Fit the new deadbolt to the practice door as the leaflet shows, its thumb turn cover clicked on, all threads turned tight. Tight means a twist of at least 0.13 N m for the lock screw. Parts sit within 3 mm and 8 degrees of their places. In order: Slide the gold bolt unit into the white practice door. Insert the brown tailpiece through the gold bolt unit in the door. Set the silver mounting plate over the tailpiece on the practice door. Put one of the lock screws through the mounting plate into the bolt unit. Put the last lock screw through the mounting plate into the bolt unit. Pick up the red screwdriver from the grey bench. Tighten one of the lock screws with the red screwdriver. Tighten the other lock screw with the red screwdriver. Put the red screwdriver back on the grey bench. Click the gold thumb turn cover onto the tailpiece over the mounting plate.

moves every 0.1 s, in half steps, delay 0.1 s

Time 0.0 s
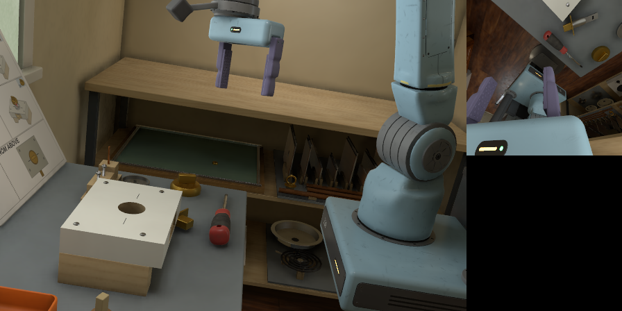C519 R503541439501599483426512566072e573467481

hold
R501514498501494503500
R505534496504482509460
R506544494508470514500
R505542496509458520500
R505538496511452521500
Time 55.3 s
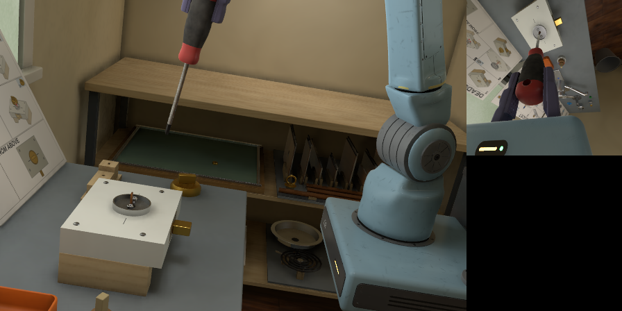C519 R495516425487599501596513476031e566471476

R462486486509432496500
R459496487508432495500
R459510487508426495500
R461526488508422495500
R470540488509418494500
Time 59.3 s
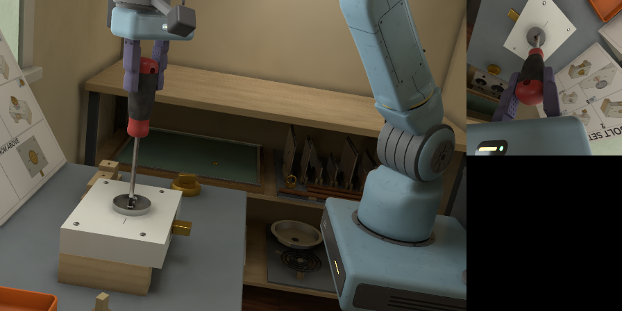C519 R475541412503600497429500430031e544488455

R493506512500608500500
R495506511501606498500
R497506512501608498500
R502506513501604498500
R502506508501568498500
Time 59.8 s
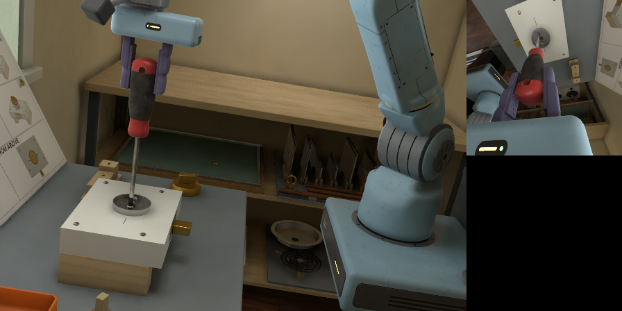C519 R473541416499600497403500523031e548487452

R501506503500526500500
hold
hold
R500498500501498498500
R499490497500490500500
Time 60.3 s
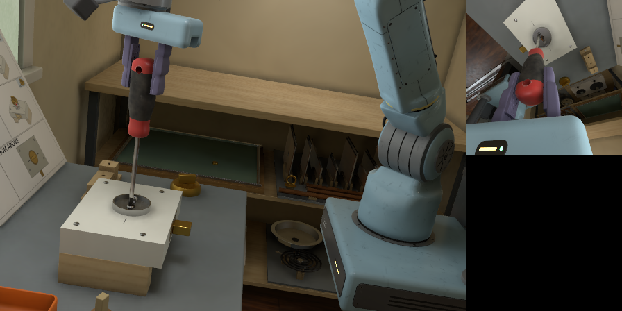C519 R474541416498600497409499542031e549487451

R499488494500454500500
R499494490500414500500
R500500488500398500500
R504500486500394500500
R506500487500396500500
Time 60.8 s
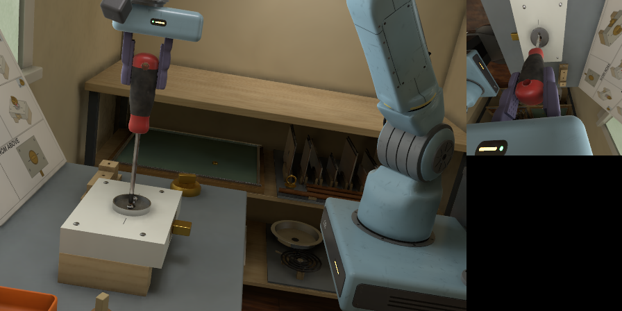C519 R474539414500600496402500479031e547488453

R507500488500394500500
R510500492500396500500
R511500493500396500500
R512500496500394500500
R513500498500394500500
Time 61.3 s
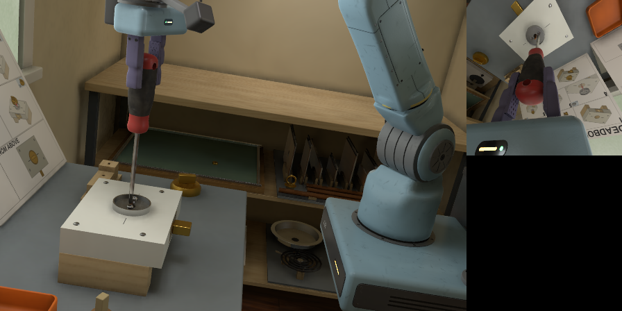C519 R476539411504600498464499407031e543488456

R515498502500394500500
R514500504500396500500
R513500506500394500500
R509500508500394500500
R508498510499394502500
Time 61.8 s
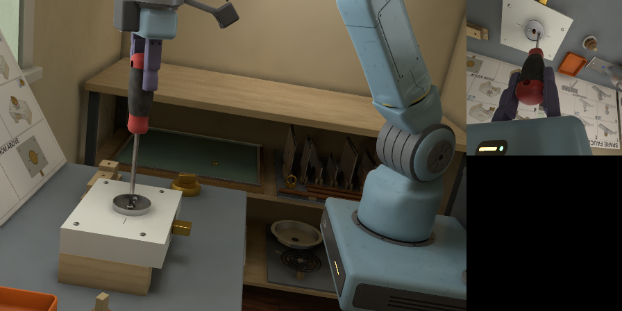C519 R480539412504600502560499420031e543487460

R507498511499394502500
R506500513500392500500
R501500514500394500500
R499500513500396500500
R497498512499394502500
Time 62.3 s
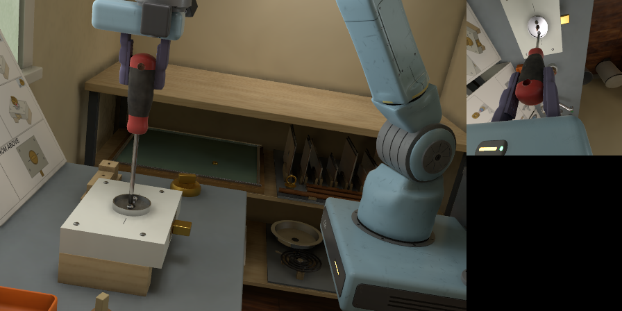C519 R481539415501600504600498507031e543485466

R493500512499392502500
R491500511500394500500
R490500508500398500500e483506525
R489500507500404500500e481506523
R492502505500438500500
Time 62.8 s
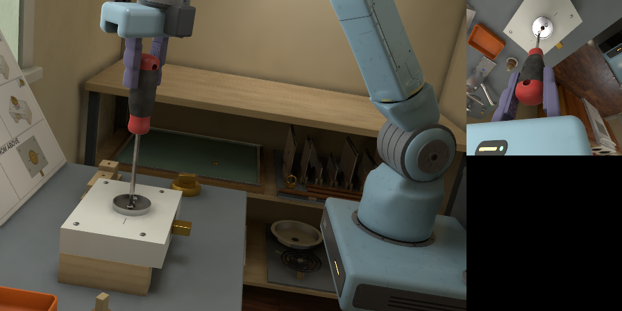C519 R479539418498600503549499587031e540485472

R497504501500476500500
R500508500
R500510500500504500500
R505508496500538500500
R510506495500578500500
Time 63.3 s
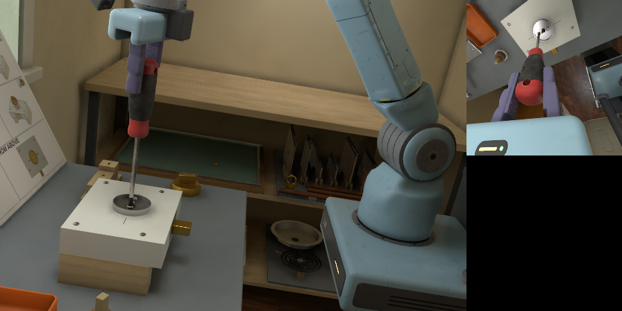C519 R478541419497600502535499594031e539486474

R510506492500600500500
R509506489498606499500
R507506488498610499500
R506506487500608500500
R502506485500608500500
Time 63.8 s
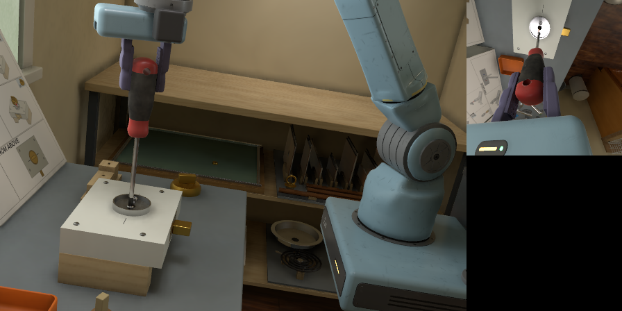C519 R481541416500600504596499526031e542484469

R499506486500606500500
R495506485500610500500
R493506484500608500500
R491506488500608500500
R489506491500608500500
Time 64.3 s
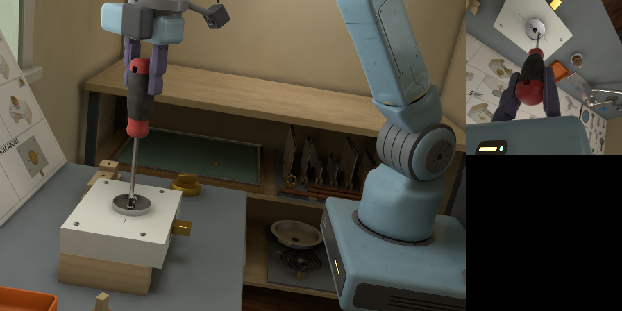C519 R480541413503600503574499433031e543486462

R486506492498610499500
R487506494500606500500
R486506496500608500500
R486506501500610500500
R485506502501610498500
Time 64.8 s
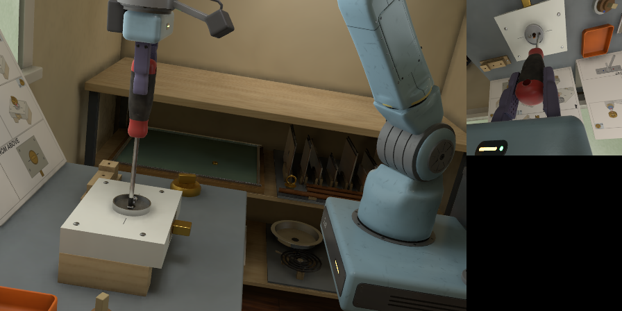C519 R477541411504600499483499401031e543488458

R486506503501608498500
R489506507501608498500
R491506511500608500500
R493506512500608500500
R495506511501608498500
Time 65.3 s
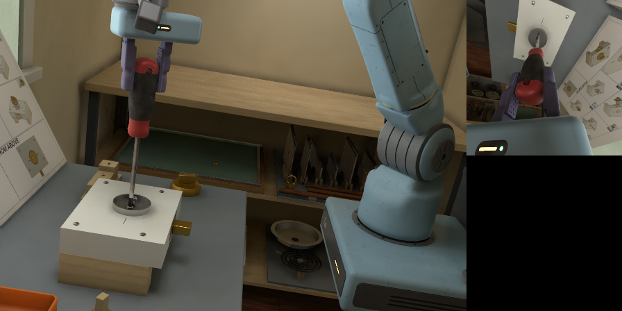C519 R474541413501600496408499462031e545488454

R497506512501608498500
R502506513501606498500
R502506508500574500500
hold
R500506500501506498500
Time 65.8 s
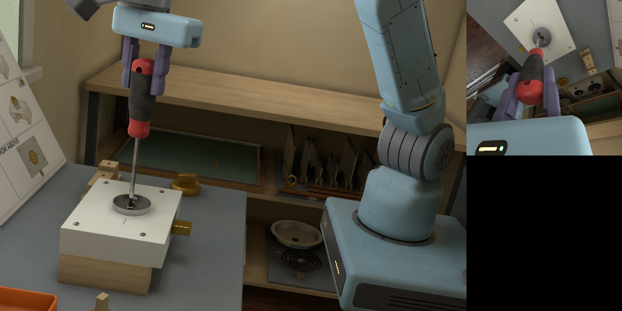C519 R474541416498600497409499541031e549487451

hold
hold
R500498500500500500500
R499490497500490500500
R500488493500452500500
R500494488500414500500
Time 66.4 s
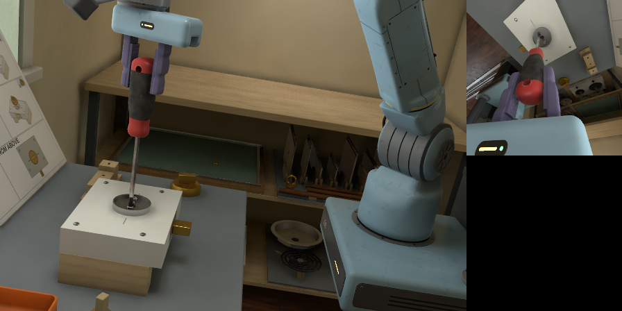C519 R473540416498600497408500539031e549487451

R500500488500398500500
R503500488500396500500
R505500489500396500500
R507500488500396500500
R511500490500396500500
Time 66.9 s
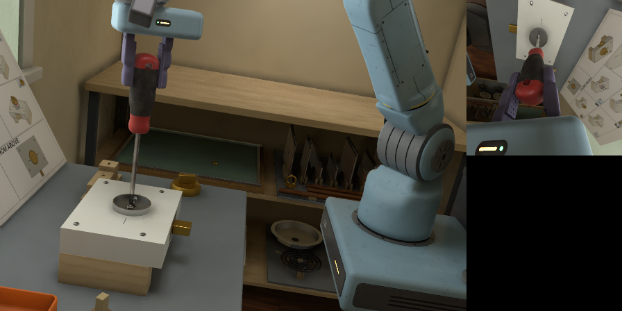C519 R474539413502600497413500451031e545488454

R513500494500396500500
R512500496500394500500
R513500498500394500500
R513500501500394500500
R514498504500394500500
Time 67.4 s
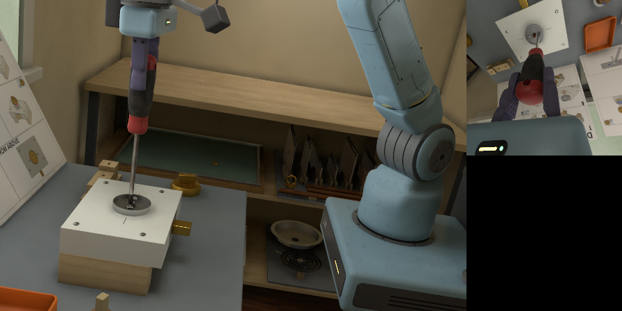C519 R477540411504600499494500400031e543488457

R513498506500394500500
R512500507500394500500
R507500511499394502500
R506500513499392502500
R504500512500394500500
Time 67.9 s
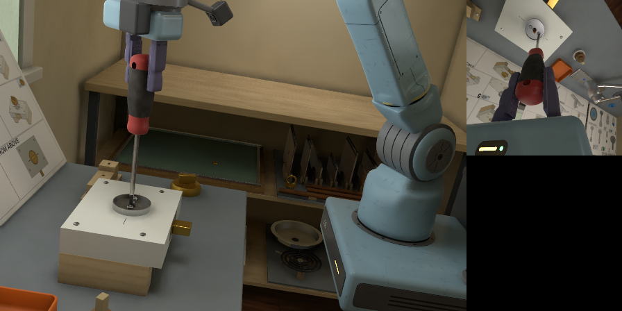C519 R480539413503600503581499442031e543486462

R502500513500396500500
R499500513500396500500
R496498514499394502500
R493498512499394502500
R491498511500394500500
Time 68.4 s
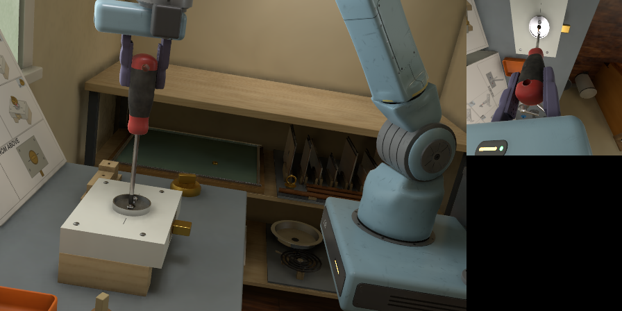C519 R480540417500600504593499537031e542484468

R489500507500398500500
R490502505500402500500
R493502503500436500500
R497504501500478500500
R500508500e493504507
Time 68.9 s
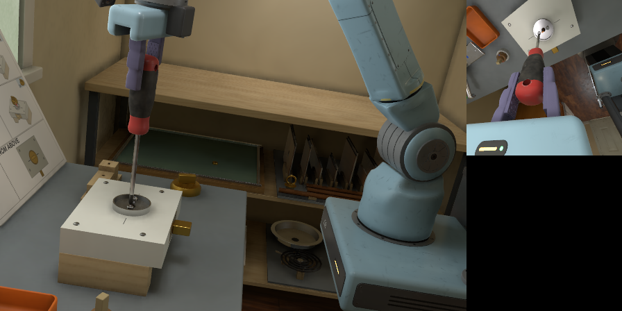C519 R478540419497600502532499595031e540485473

R502512501500504500500
R504508498498538499500
R509506494499578497500
R511506490501600498500
R511506490500608500500
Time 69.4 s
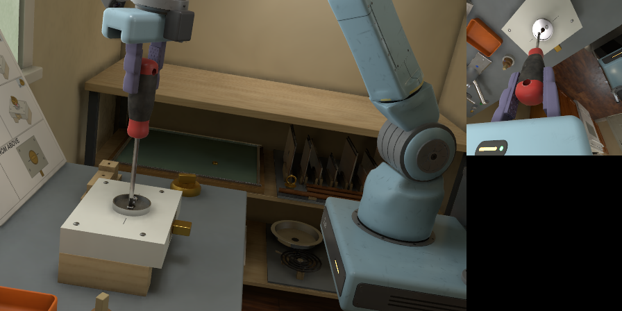C519 R479541418498600503556499583031e540485472

R507506488498608499500
R504506486498606499500
R503506483500606500500
R500506484500610500500
R497506486500608500500
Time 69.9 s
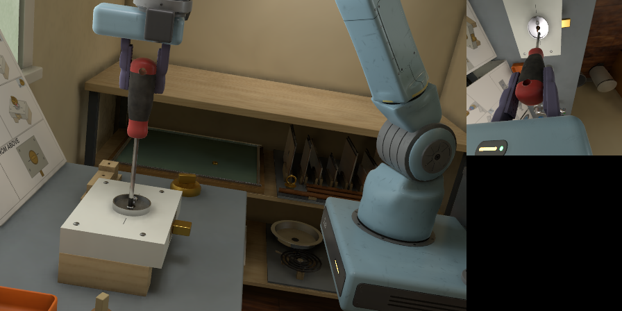C519 R481541415501600504600499497031e542485466

R494506487498606499500
R491506488500606500500
R488506488500610500500
R487506490500608500500
R485506493500608500500
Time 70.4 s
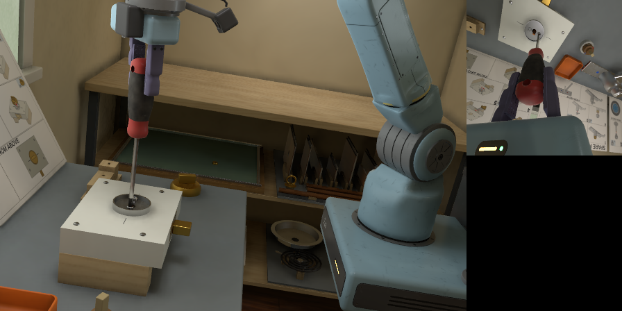C519 R479541412504600501551499414031e543487460

R486506496500608500500
R486506501500608500500
R486506503498610499500
R485506505501610498500
R487506506501608498500
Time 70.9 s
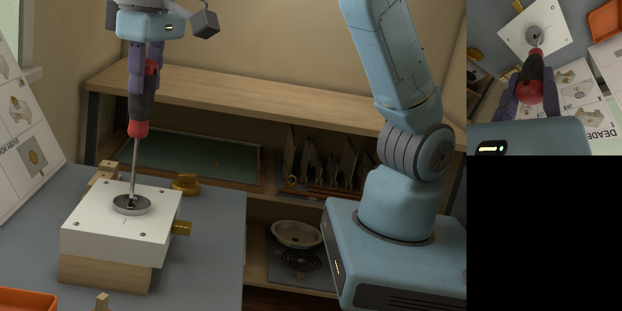C519 R476541412503600497454499411031e544488456

R490506508501608498500
R493506512500608500500
R495506511501610498500
R499506513501610498500
R502506513501604498500
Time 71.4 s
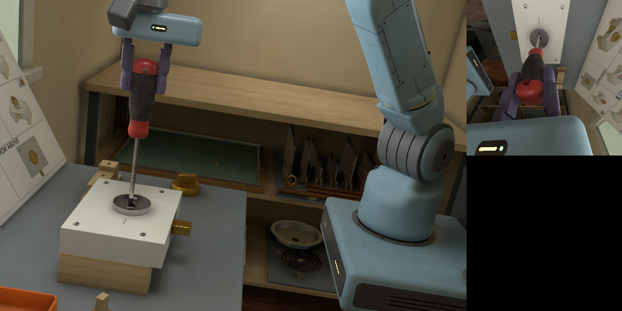C519 R473541414500600496400500491031e546488453

R502506508500574500500
R501506503501530498500
hold
hold
R501498498
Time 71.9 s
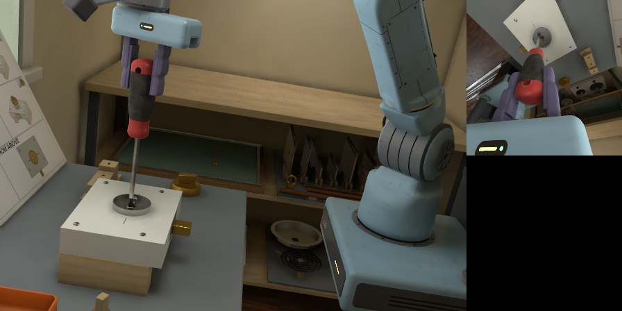C519 R473541416499600497409500542031e549487451

R501490498500490500500
R500488493500454500500
R500494488500416500500
R499500486500398500500
R503500488500392500500
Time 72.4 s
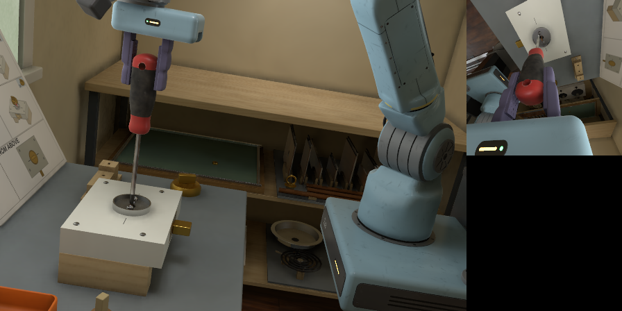C519 R473540415500600497400500510031e547487452

R506498490500394500500
R507500488500394500500
R511500490500396500500
R511500493500394500500
R514500497500394500500
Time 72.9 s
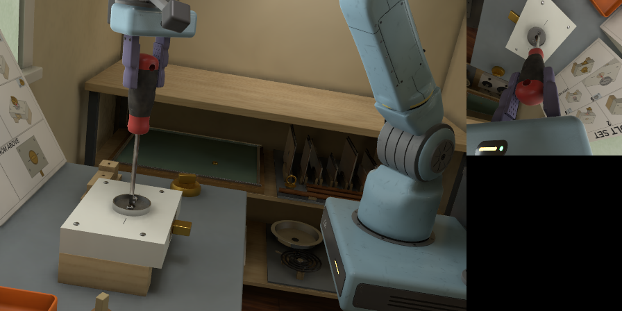C519 R475540412503600498438500421031e544488455

R513500498500394500500
R513500501500396500500
R514500504500392500500
R512498507500396500500
R509498508500394500500
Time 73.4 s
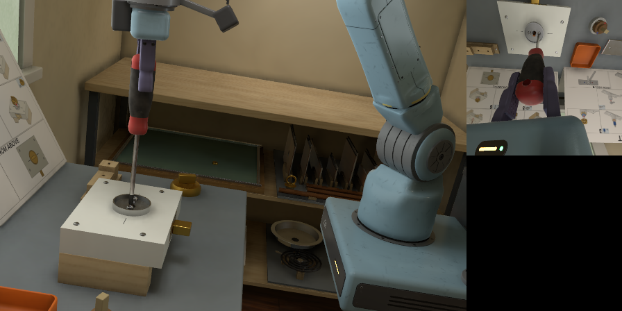C519 R479540412504600501534500406031e543487459

R508500510499394502500
R507500511499396502500
R506498513500394500500
R502500513500392500500
R497500512500396500500
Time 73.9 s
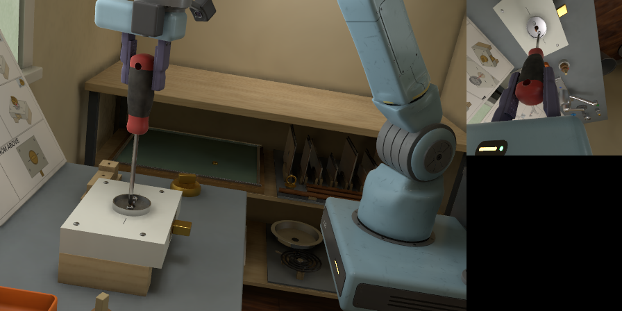C519 R481539414502600504598499478031e543485465

R494500513500394500500
R493500512500396500500
R491500511500394500500
R490500508498398499500
R490500505498404499500
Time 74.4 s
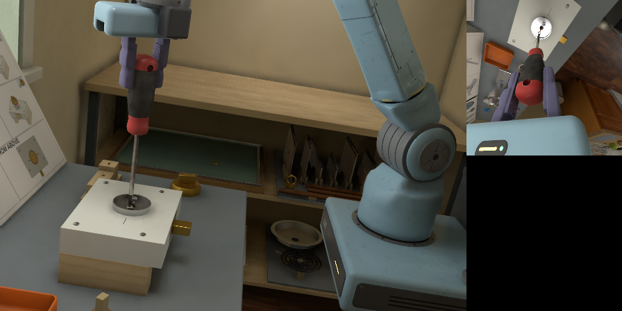C519 R479540418498600503571499571031e541485470

R493502503500438500500
R497504501499478502500
R500508500
R502510501500504500500
R504508498501538498500e498502499
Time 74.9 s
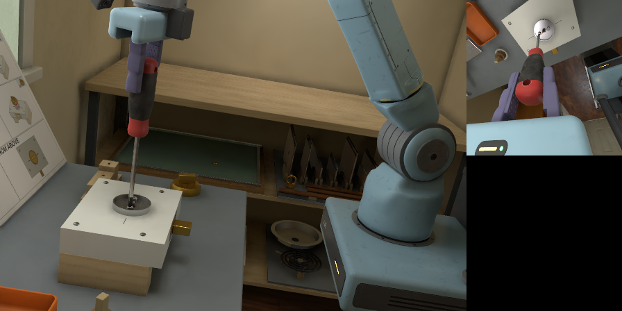C519 R478541419497600502531499595031e539485473

R508506495501578498500
R510506492498600499500
R511506490500608500500
R508506486500608500500
R507506485500610500500
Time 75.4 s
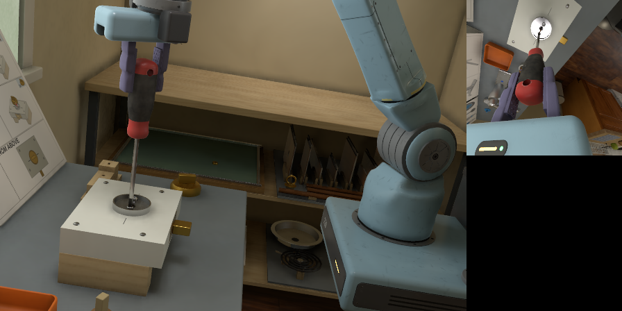C519 R480541417499600503584499555031e541485470

R502506485500610500500
R499506486498606499500
R497506486498608499500
R495506485500608500500
R491506488501608498500
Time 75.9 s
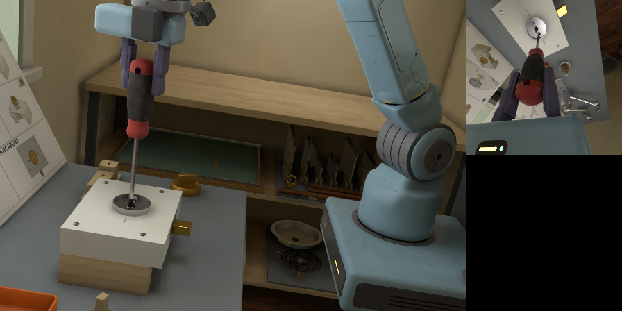C519 R481541414502600503591499458031e543485464

R488506488500608500500
R488506493500610500500
R487506494500608500500
R485506498500606500500
R485506498500606500500
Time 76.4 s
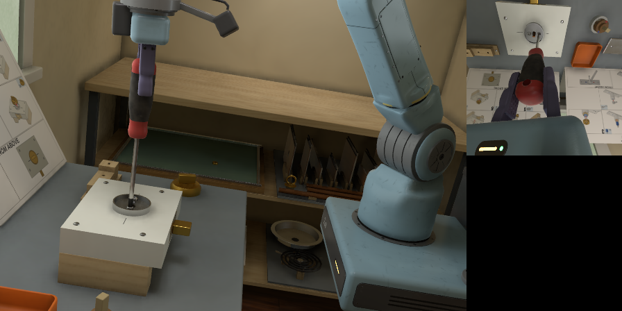C519 R478541411504600500512499401031e543487458

R486506503500608500500
R487506506500608500500
R489506507501608498500
R490506508501608498500
R493506512501608498500
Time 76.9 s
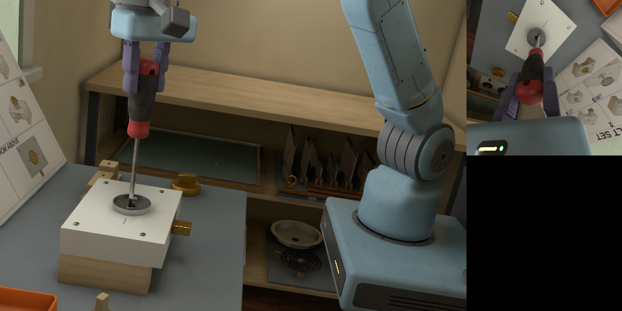C519 R475541412502600497423500436031e544488455

R494506513501608498500
R497506512501610498500
R502506513501604498500
R502506508500572500500
R501506503500530500500
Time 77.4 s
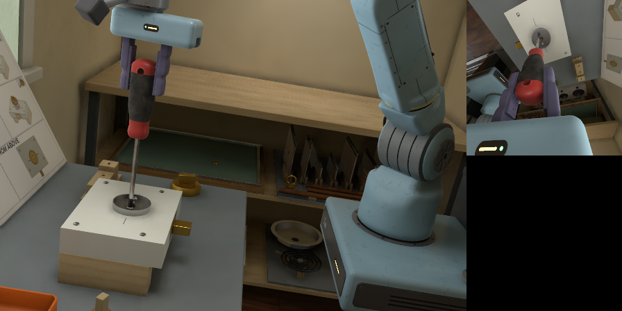C519 R473541416499600497405500530031e548487451

hold
hold
R501498498500500500500
R499490497500490500500
R500488493500454500500
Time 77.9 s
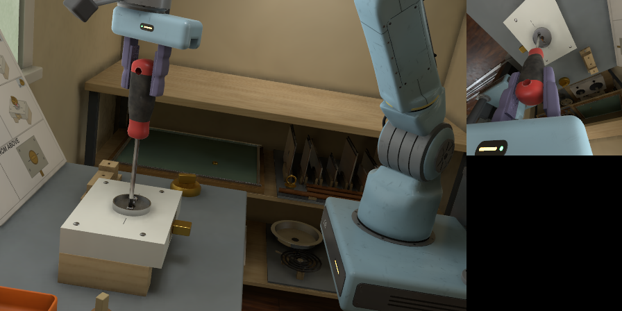C519 R474541416498600497409500541031e549487451

R499494490500416500500
R501500487500396500500
R503500488500394500500
R505500489500396500500
R507500488500394500500
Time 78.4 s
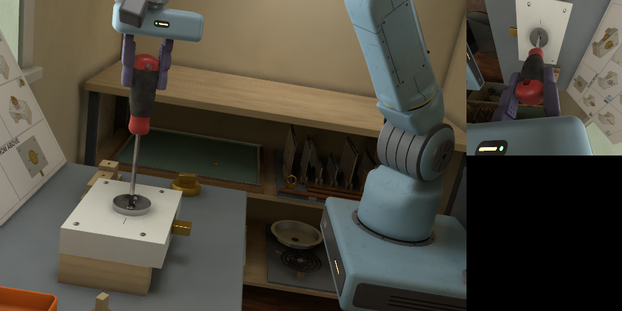C519 R474540413501600496409500460031e546488454

R511500490500396500500
R513500494500396500500
R512500496500396500500
R513500498500392500500
R513500501500394500500
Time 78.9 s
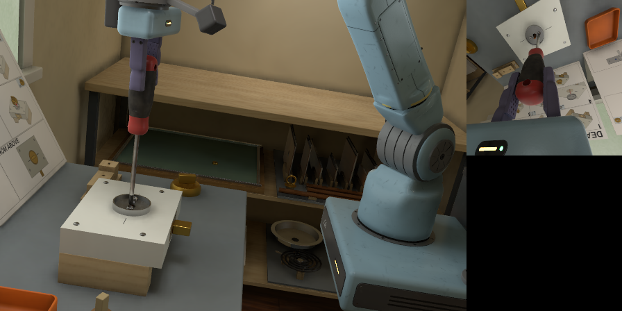C519 R477540411504600499485500401031e543488457

R514500504500396500500
R512498507499394502500
R511498509499394502500
R508498510500394500500
R505500510500394500500
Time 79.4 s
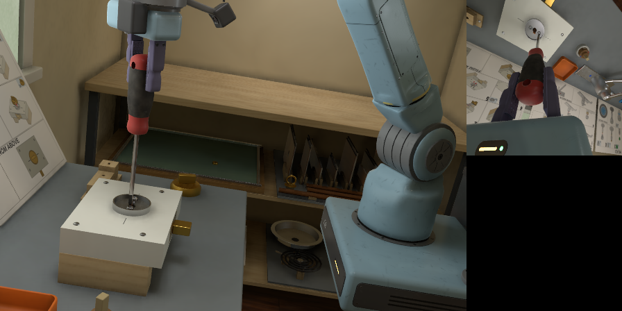C519 R480540413503600502575499433031e543486461

R504502512500394500500
R501500514499396502500
R499500513499394502500
R496498514500394500500
R494498510500394500500
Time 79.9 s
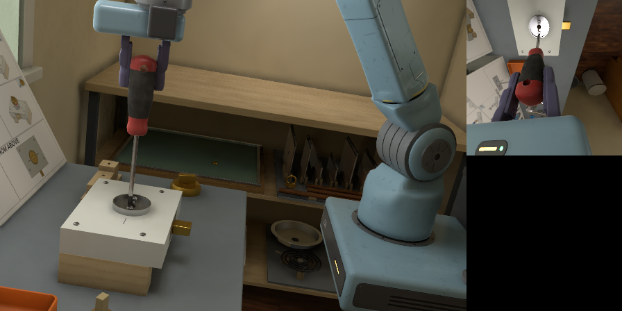C519 R481540416500600504596499528031e542484467

R492500509500396500500
R490500508500398500500
R489500507500402500500
R491502504500438500500
R497504501
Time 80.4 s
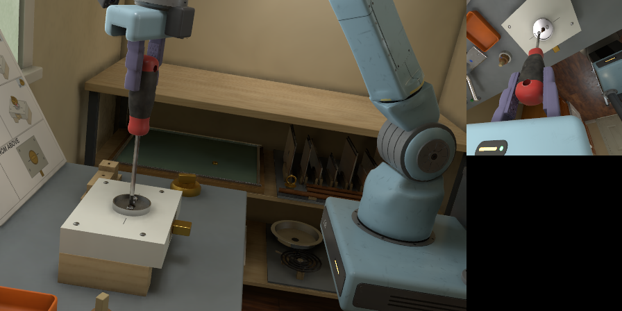C519 R478540419498600502535499594031e540485472

R501508498498496499500
R501512498498504499500
R504508498500538500500e500502500
R510506495500578500500
R511506493498600499500
